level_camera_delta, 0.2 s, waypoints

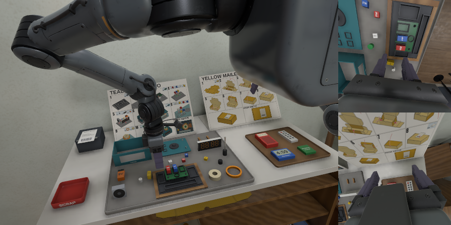R 420 343 909, -8 91 41, 98 0 18, 94. L -85 467 589, 0 100 0, 11 0 -99, 42. Base. Camera 557, -4 42 91, 99 10 0

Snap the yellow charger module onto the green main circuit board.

R500500500500500500500 L466521501500505500500 B500500500
